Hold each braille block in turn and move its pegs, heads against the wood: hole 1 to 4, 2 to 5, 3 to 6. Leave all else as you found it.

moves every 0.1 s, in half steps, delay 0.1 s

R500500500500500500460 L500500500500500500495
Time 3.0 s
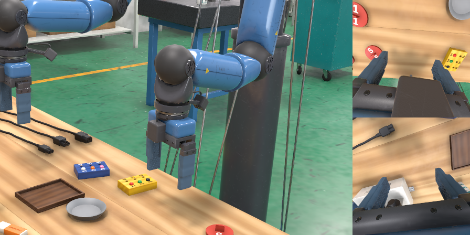C520 R412614558500600500560500420094e459555623 L502624507500600500440500580094e548577571

R511500498500500500460 L499500502502498501500
R530502494500500500460 L498500506506492500500
R557506489 L498502512511486500500
R583508482500502500460 L496504518516478502500
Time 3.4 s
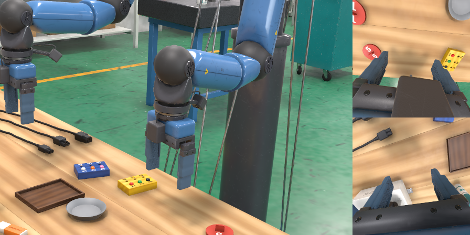C520 R416614557500600500560500420071e460556623 L502624508500600503437497577089e548576571

R601510479500502500460 L492506521520474503500
R606510479500500500469 L492506521523472502500
R606510477 L492504523525470503500
R606510477501502498500 L490504522525470503500
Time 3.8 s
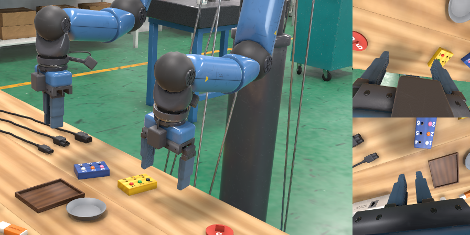C520 R438616553499600500560500420019e471562625 L500625512496598518423485562089e547576568

R606510479 L490506522523470502500
R606512479 L489506524523470502500
R604510478 L490504522525472503500
R604510478500502500500 L490504522525472503500
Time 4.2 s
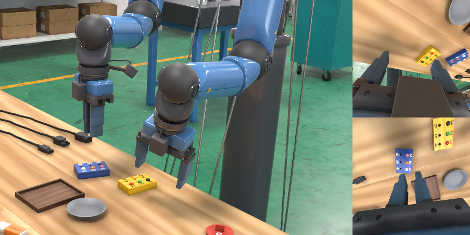C520 R462619548500600500559500419019e481564625 L498627517488593534411475539089e546575566

R585508482 L490504522523470500500
R561506486 L491504520524470498500
R532504493 L489502519524472498500
R513502498 L489502519527474497500
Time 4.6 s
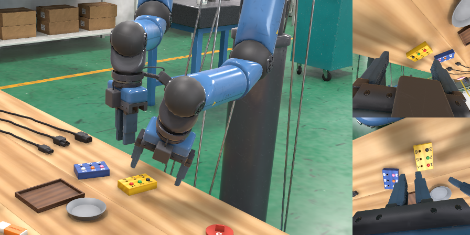C520 R478621544499600501558501419019e488564624 L495628522479586547405470513089e547575564

R502500501 L491502520527474495500
L491502520526474493500
L491502518526474493500
L491502518525474494500
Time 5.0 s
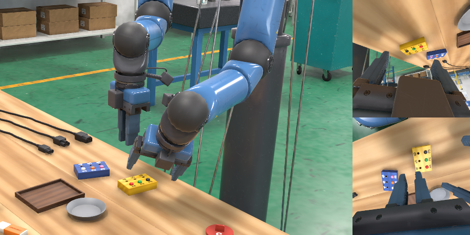C520 R479621544500600500558500419019e489564624 L493628526472576559404474488089e546574562

L491502518527474495500
L491502518528474493500
L490502516526474493500
L490502516525474494500
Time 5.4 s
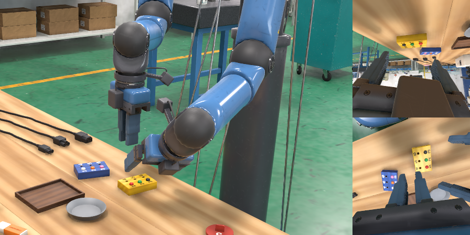C520 R479621544500600500558500419019e489564624 L491629530463564567408484464089e547574561

L489502517525476494500
L490500516525476494500
L493500512520480497500
L495500509514486497500
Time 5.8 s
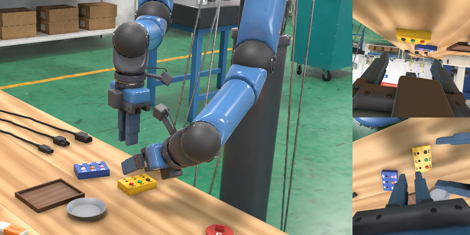C520 R479621544500600500558500419019e489564624 L489629533453553570416497446089e548574561

L497500503507492498500
hold
hold
L499502502
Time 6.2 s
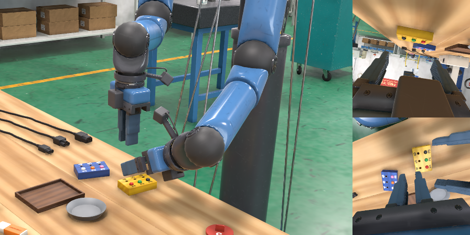C520 R479621544500600500558500419019e489564624 L488629534449550570419500442089e548574562

L495518509
L493536514
L493544514
L491544512
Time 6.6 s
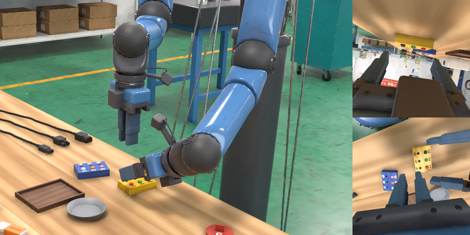C520 R479621544500600500558500419019e489564624 L487635536450550571419500442089e548574561

L492536510
L495526507
L499514504
hold
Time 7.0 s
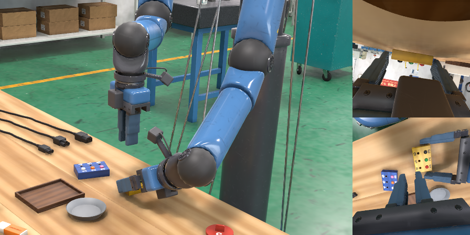C520 R479621544500600500558500419019e489564624 L486642538450550571419500442089e546573559

hold
L500498500500500500473
hold
hold
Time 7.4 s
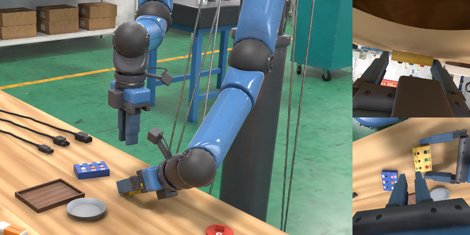C520 R479621544500600500558500419019e489564624 L486642538450550571419500442089e546573559

hold
hold
hold
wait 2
R503498491 L500490500
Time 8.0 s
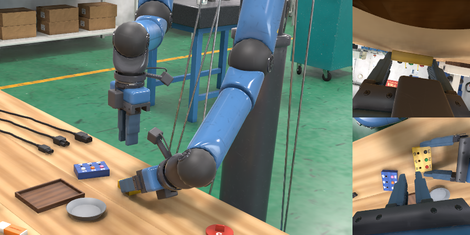C520 R479621544500600500558500419019e489564624 L486642538450550571419500442075e546573559

R506500477 L498478499
R511502464 L497462497
R512506455 L495450496
R508516460 L494454498
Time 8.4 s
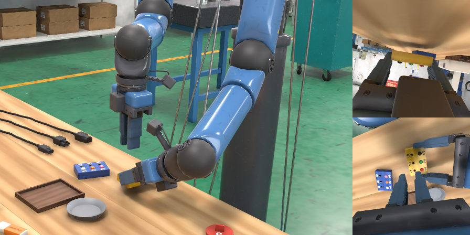C520 R481621539500600501558501419019e489561619 L485636537450550570419500442075e547574561

R504522472 L494466498
R501520481498500499500 L496482499
R500514489
R499508496
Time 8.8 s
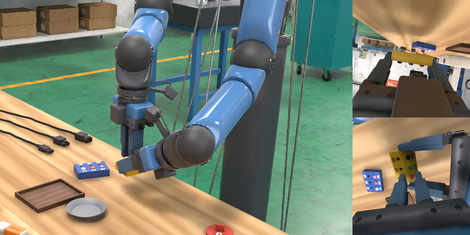C520 R482626533500600501558500419019e489555611 L484630537450550570419500442075e548575563

hold
L502498501
hold
R499502502
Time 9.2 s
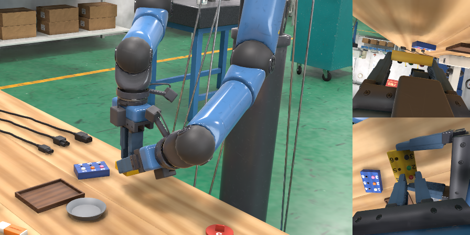C520 R482626532500600500558500419019e489554611 L484630537450550571419500442075e548575563

R497510501
R497516501
R498514499
R500510500
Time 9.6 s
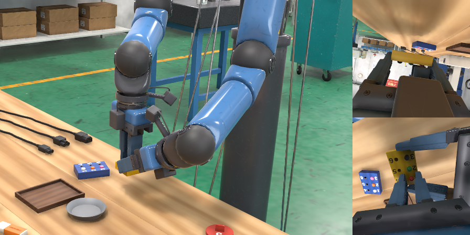C520 R481629532500600500558500419019e489554610 L484630537450550571419500442075e548575563

R500504500499500502500
hold
L499498502500502500500
R499502502500500500481
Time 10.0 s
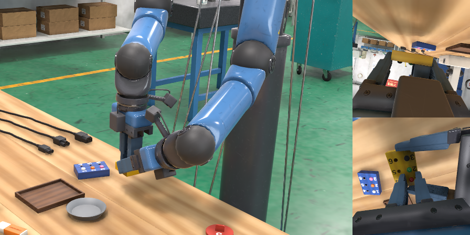C520 R481629532500600500558500419019e489553610 L484630537450550570419500442075e548575563

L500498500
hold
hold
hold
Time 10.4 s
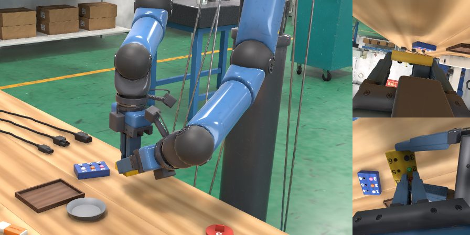C520 R481629532500600500558500419009e489554610 L484630537450550571418500442075e547575563

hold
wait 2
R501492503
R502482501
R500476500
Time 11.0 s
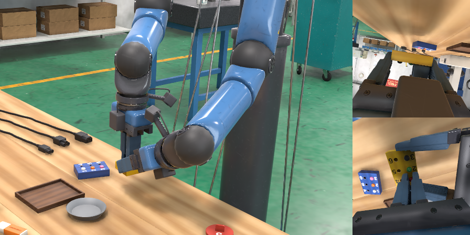C520 R481628532499600500558500419008e489554611 L484630537450550571418500443075e547575563

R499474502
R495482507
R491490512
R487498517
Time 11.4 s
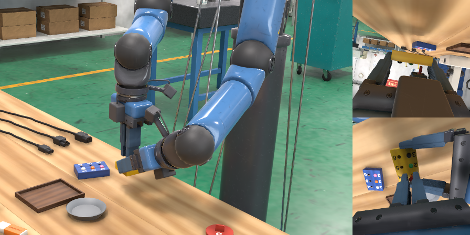C520 R480624533500600500558500419010e489555612 L484630537450550571418500442075e547575563

R487502519
R491506512
R498508506
R499508502
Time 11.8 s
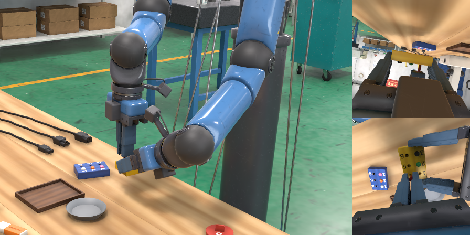C520 R478625536500600500558500419008e488558615 L484630537450550571418500442075e547575563

R500508500
hold
hold
hold
R500504500
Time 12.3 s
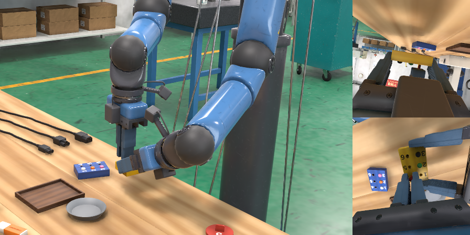C520 R478626536500600500558500419008e488558615 L484630536450550571418500442075e547575563

R500508500
R500510500
R500512500
R500514500
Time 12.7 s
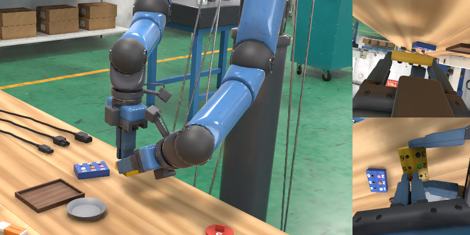C520 R478628536500600500558500419008e488558615 L484630537450550571418500442075e547575563

R500514500
hold
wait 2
R500502500500500500511
hold
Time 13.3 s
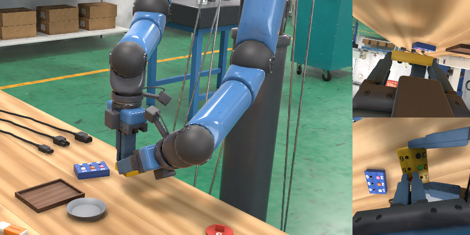C520 R478629536499600500558500419008e488557614 L484630536450551570418500442075e547575563

R500500500
hold
hold
hold
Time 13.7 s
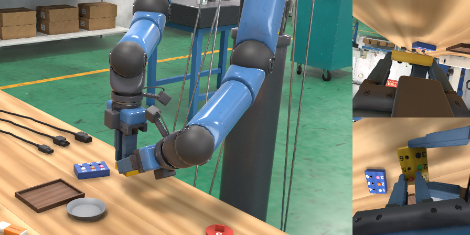C520 R478629536500600500558501419019e488557614 L484630537450550571418500442075e547575563

hold
R502498501
R502490501
R502484501
R513484500
R525488496
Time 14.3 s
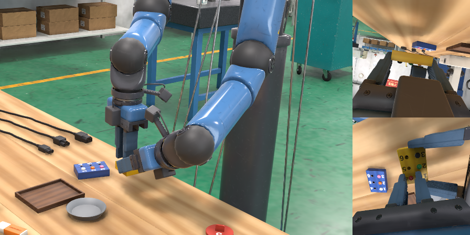C520 R479627536500600500558500419019e488557615 L484630537450550571418500443075e547575563

R529494496
R527500495
R518504498
R509502499
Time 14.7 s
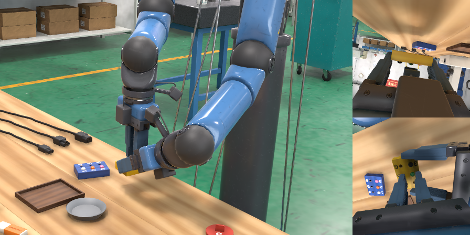C520 R485626535499600500558501419019e490557614 L484630537450550571418500443075e547575563

hold
hold
hold
R500508500
R500514500
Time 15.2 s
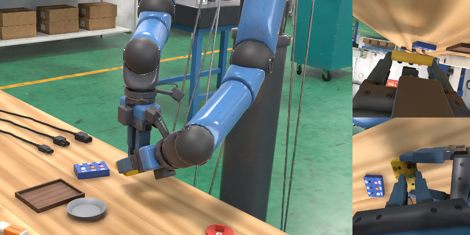C520 R485627535499600500558501419019e491557614 L484630537450550571418500443075e547575563

R500514500500502500500
R500510500
hold
hold
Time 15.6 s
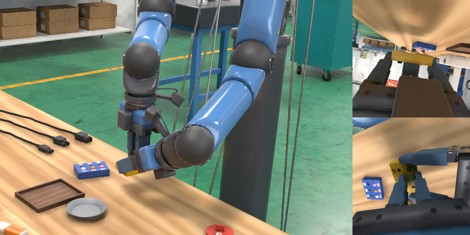C520 R485629535500600501557501418019e491557613 L484630537450550571418500442075e547575563

R500502500498500499481
hold
R500502500500500500500
hold
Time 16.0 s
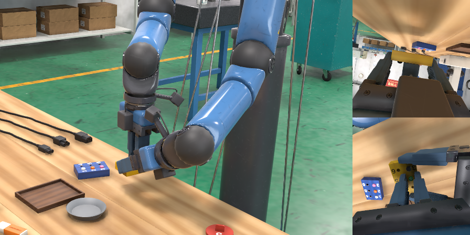C520 R485629535500600500557500418010e491557614 L484630537450550571418500442075e547575563

hold
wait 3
R500492500
R500482500
R500476500
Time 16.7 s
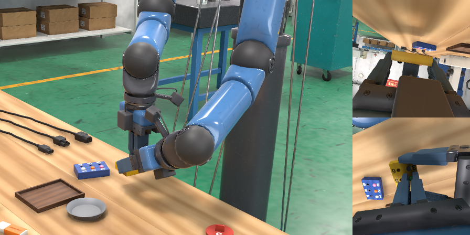C520 R485629535500600500557500418008e491557614 L484630537450550571418500443075e547575563

R499474502
R495482507
R491490514
R489498519
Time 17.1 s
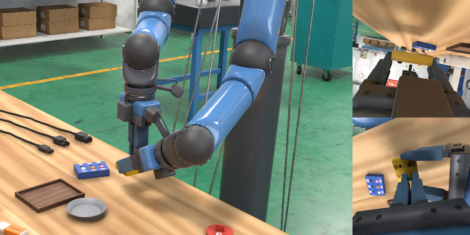C520 R485624536500600500557500418008e490558615 L484630537450550571418500442075e547575563

R489502519
R493506512
R497506503
R499508502
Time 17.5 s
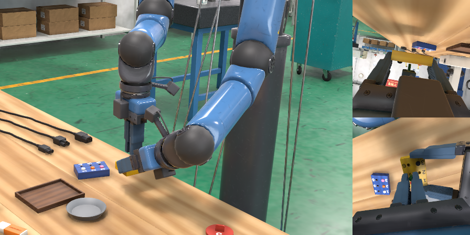C520 R482625539500600500558500418008e490561618 L484630537450550571418500443075e547575563

R500508500
hold
hold
hold
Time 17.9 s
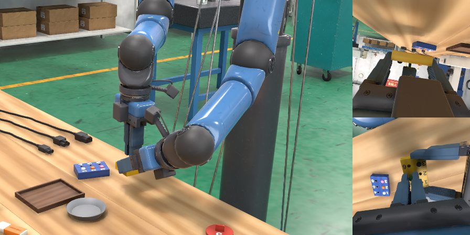C520 R482626539500600500558500418008e490560618 L484630537450550571418500442075e547575563

R500504500
R500508500
R500510500
R500512500
R500512500
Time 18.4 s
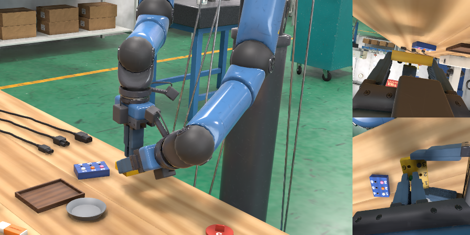C520 R482628539500600500558500418008e490560618 L484630537450550571418500442075e547575563

R499512502
R499510502
hold
hold
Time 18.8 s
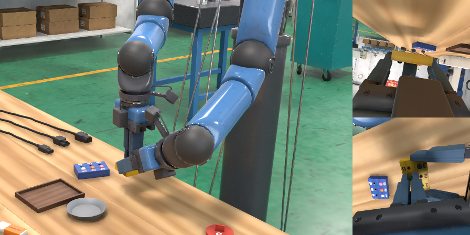C520 R482630539500600500558500418008e489560618 L484630537450550571418500442075e547575563

R500502500500500500511
R500500500
hold
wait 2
R502500501
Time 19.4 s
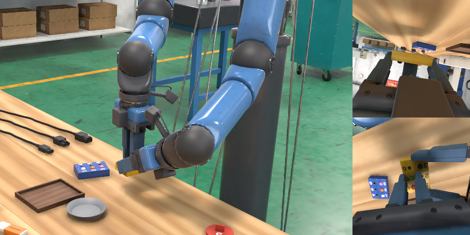C520 R482629539500600500557500418019e489560618 L484630536450550571418500442075e547575563

hold
R502498501
R502490501
R503484499
R511484498
R523486496
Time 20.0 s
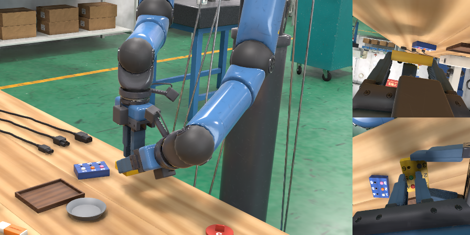C520 R482628539500600500558500418019e490560618 L484630537450550571418500443075e547575563

R529494496
R527502495
R517504495
R508502496
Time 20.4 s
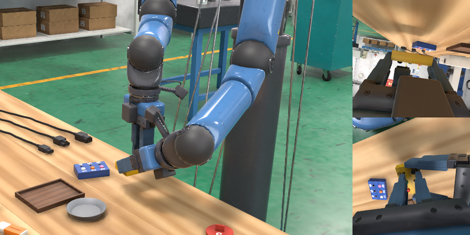C520 R488626538500600500557500418019e492560618 L484630537450550571418500443075e547575563

hold
hold
hold
R501506503
R501514503
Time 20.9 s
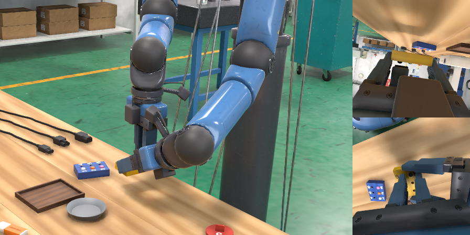C520 R489627538500600500558500418019e492560617 L484630537450550571418500443075e547575563

R500514500
R500510500
hold
hold
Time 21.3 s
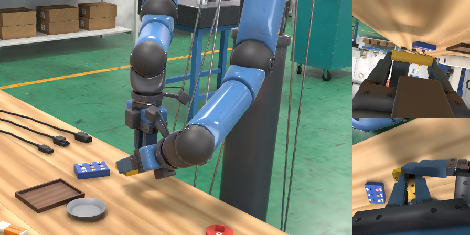C520 R489629538500600500558500418019e492559617 L484630537450550571418500442075e547575563

hold
R500502500500500500481
hold
hold
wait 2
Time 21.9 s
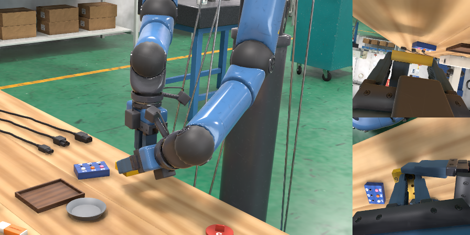C520 R489629538500600500558500418010e492559617 L484630537450550571418500442075e547575563

hold
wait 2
R499492502
R499482502
R500476500
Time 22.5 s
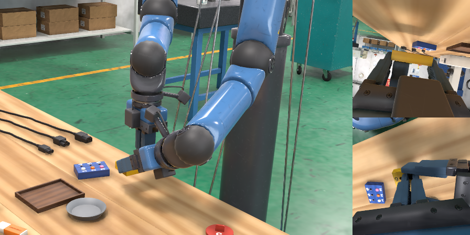C520 R489629538500600500558500418008e492560617 L484630537450550571418500443075e547575563

R499474502
R495482507
R491490512
R489496517
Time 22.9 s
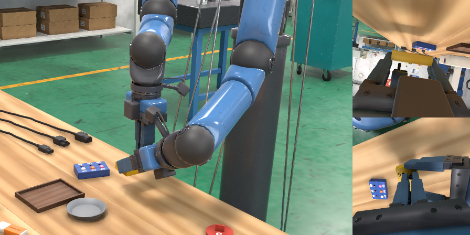C520 R488624539500600500557500418008e492560618 L484630537450550571418500442075e547575563

R489502519
R491506512
R496508505
R499508502
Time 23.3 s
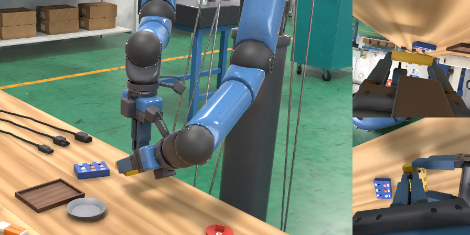C520 R486625542500600500558500418008e491563621 L484630537450550571418500442075e547575563

R500508500
hold
hold
hold
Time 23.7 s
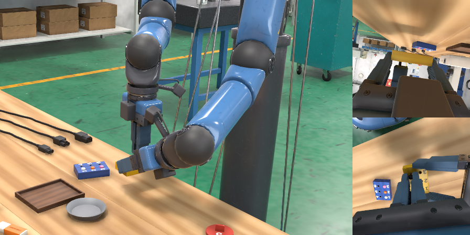C520 R486626542500600500558500418008e491563621 L484630537450550571418500442075e547575563

hold
R500504500
R500508500
R500512500
R499512502
